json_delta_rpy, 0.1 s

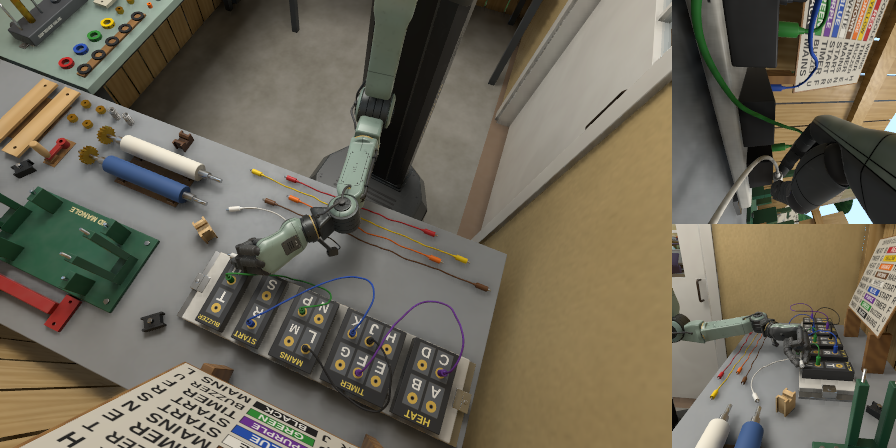R 668 -57 77, 34 -83 -45, 88 11 47, 1, tips 20 42 148, 22 70 151, 9 53 81, -14 50 72. Base. Camera 789 249 852, -36 -19 -91, -50 86 2

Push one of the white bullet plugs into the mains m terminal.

{"arm": {"grip": 0.00, "thumb": {"thumb_x": 0.0, "thumb_y": -1.0, "thumb_z": 0.0}, "middle": {"middle_x": -1.0, "middle_y": -0.2, "middle_z": 1.1}}}
